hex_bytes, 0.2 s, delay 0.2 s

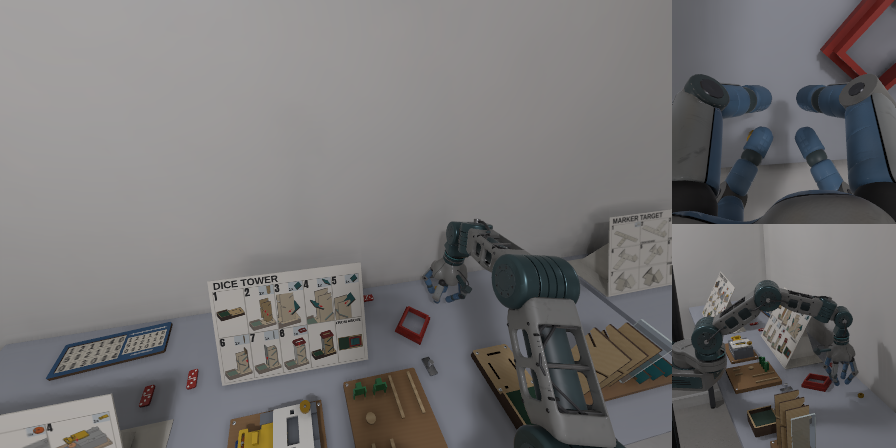R 361 703 567, 0 100 -1, -77 1 63, 38, tips 0 -28 157, 28 0 157, 0 29 157, -29 0 157. Base. Camera 778, 0 58 81, 100 0 0

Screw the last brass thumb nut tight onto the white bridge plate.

6DD8438A28018017F0C3C800800800800800800800800800800800800800800800
